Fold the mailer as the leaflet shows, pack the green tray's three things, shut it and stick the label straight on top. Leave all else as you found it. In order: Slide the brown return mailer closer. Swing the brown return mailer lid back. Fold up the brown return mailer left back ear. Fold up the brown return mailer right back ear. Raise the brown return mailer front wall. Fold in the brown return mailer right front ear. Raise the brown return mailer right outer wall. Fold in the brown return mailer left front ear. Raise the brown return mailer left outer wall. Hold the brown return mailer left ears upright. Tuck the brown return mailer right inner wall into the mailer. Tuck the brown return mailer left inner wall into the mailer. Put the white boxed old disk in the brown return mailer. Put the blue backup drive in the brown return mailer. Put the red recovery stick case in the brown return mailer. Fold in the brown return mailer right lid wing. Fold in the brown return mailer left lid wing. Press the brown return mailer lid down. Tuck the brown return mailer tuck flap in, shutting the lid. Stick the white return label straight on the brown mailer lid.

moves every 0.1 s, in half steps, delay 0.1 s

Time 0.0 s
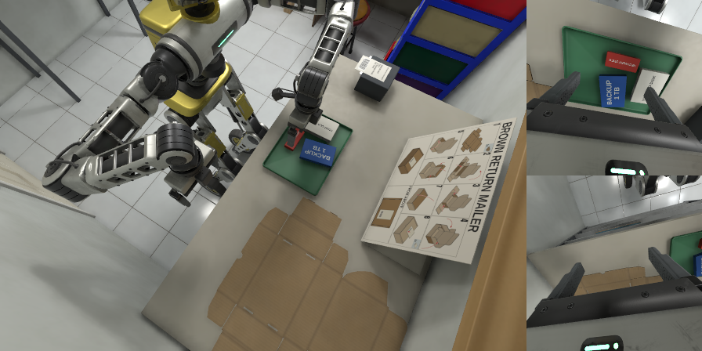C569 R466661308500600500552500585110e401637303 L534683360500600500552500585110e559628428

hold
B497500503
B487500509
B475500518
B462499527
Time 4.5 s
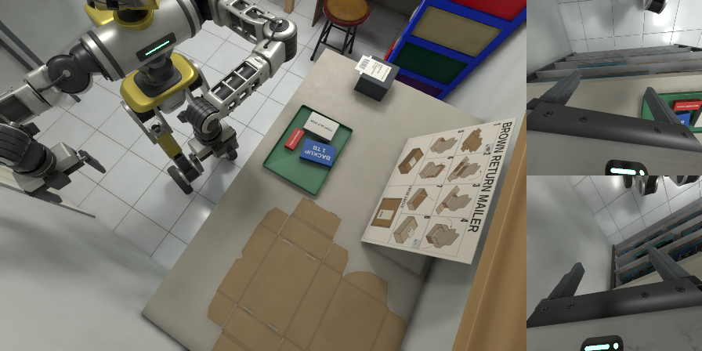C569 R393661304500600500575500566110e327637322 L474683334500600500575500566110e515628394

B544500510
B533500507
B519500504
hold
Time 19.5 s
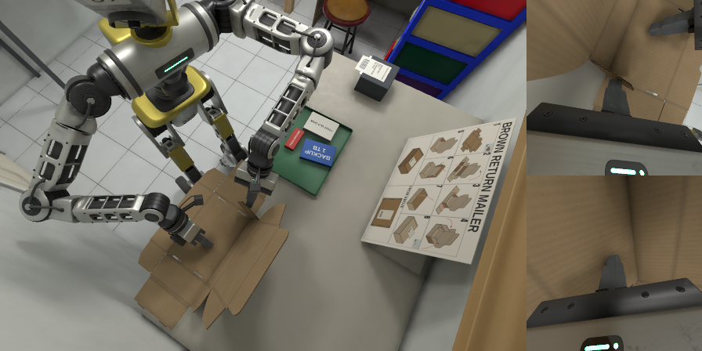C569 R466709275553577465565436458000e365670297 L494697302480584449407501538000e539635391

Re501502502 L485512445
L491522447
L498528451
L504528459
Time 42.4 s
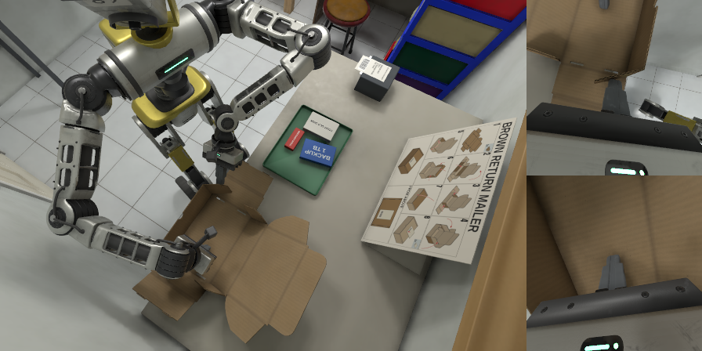C569 R463710272515597522584500446000e389664287 L472698319485581443413517546000e537629388

L469512449
L460516457499500498500
L460518467
L463520477e466514467
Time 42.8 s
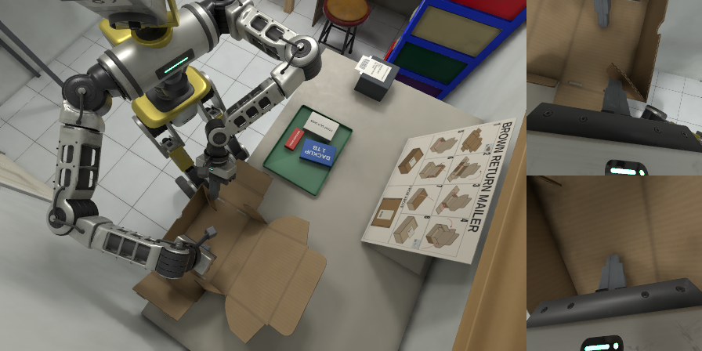C569 R463710272514597522584500446000e389663287 L467699309487580442413519546000e530632380

L469518487e472508475
L479512494e482510484
L510492501e510494509
L543470509e534474533
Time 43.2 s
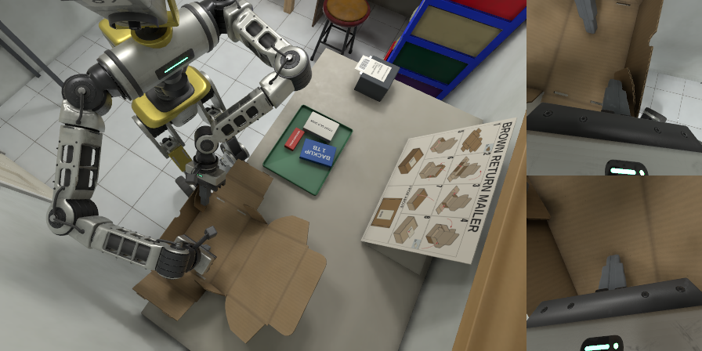C569 R463710272514597522584500446000e389663287 L460702306487580442413519546000e524634375

L559456526499500504500e549466552
L556452544498502508500e561466570
L543458573497504512500e566478586
L533472595496504513500e569496599
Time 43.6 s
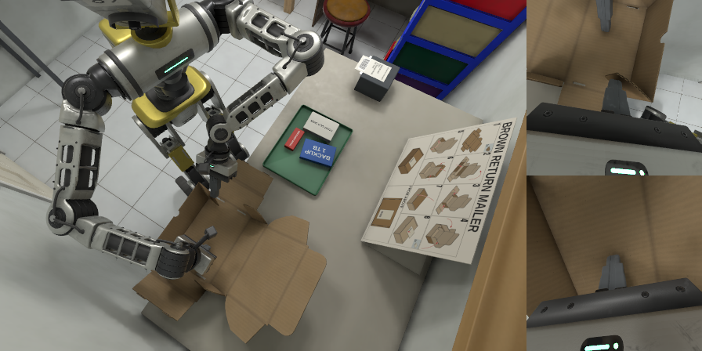C569 R463710272514597522584500446000e389663287 L470694311485579441413518546000e533628385

L534498604498502514500e563514606
L539526603500502515500e555532612
L544548598502502515500e545540617
L546560593504502514500e532542618
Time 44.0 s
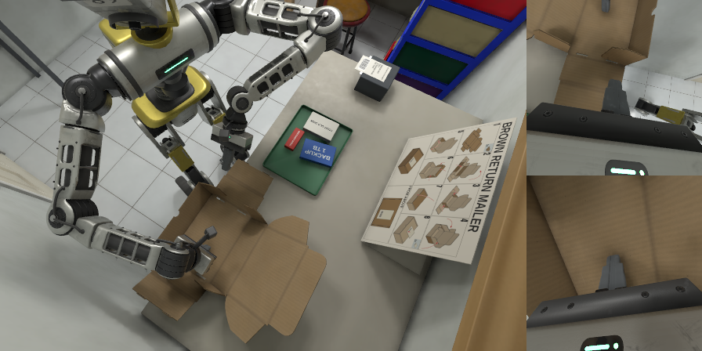C569 R463710272515597522584500446000e389664287 L478692333476576439412510547000e547630407

L542568583502498513500e522550617
Re501508502 L535574566499492512500e509564603
L520578533493484510500
L504578499490478507500
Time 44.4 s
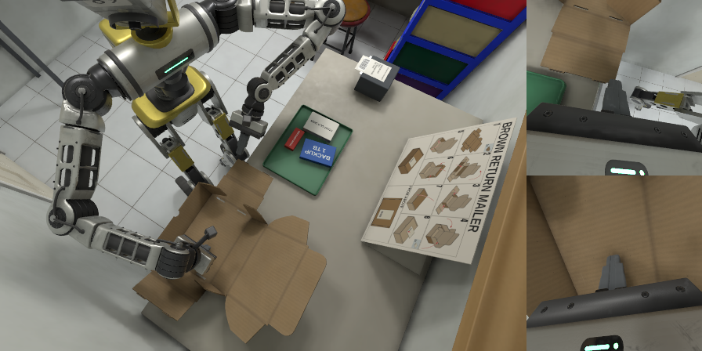C569 R463710272514597522584500446000e389664287 L486706351470573438411501545000e552641432

L493562469490480505500
L483538451493486502500e479584473
L482510449e484558468
L483486458500498500500e492524464
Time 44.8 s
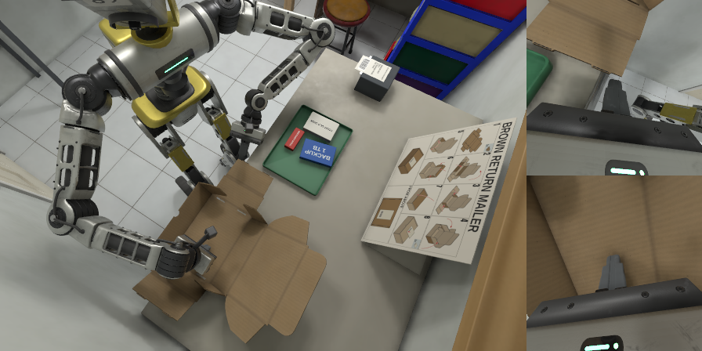C569 R463710272514597522584500446000e389663287 L485718347475567430406500533000e549661433

L492464471
L499450483
L501440488
L502436486
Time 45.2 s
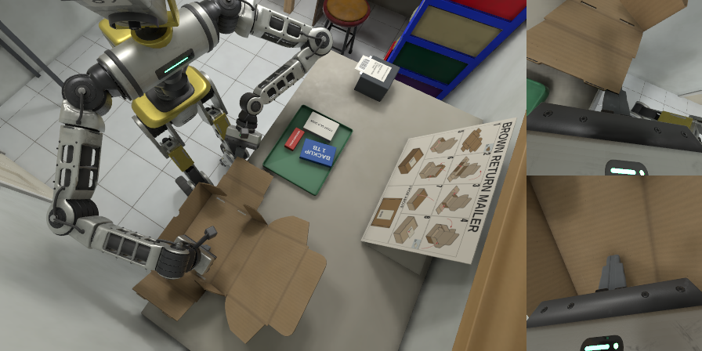C569 R463710272515597522584499446000e389663287 L483712341476567430405500533000e548662428

L500436477e508456473
R498526501 L496440470e506454464
L493446460
L491452454
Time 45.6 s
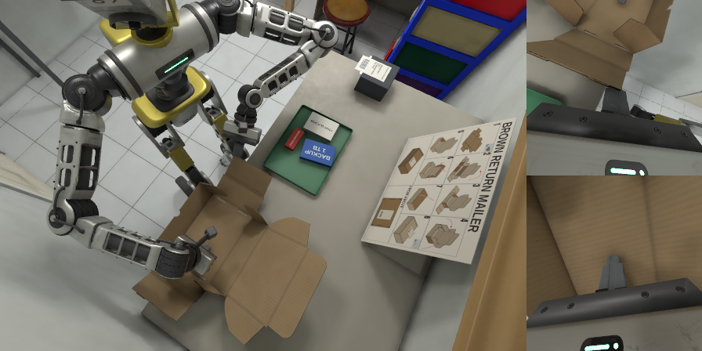C569 R464710272515597521584499446000e389664287 L482698337476567430405500533000e550653422

L484458449
L477464445
L473470444
L471472443e477478435
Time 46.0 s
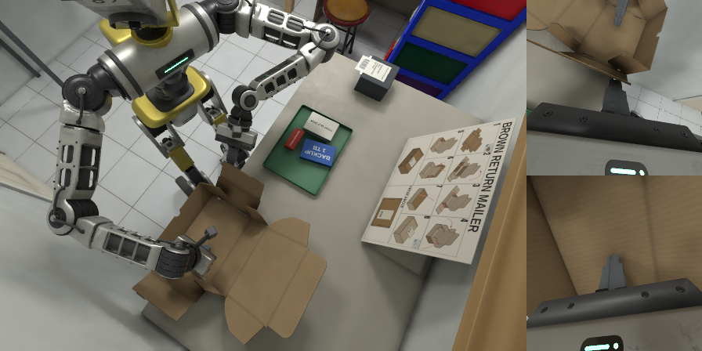C569 R464710272515597521584499446000e389664287 L479689328476567430405500533000e548648411

L469480443e473484436
L467486440e472490440
L467496440e469500443
L471500450e470500452
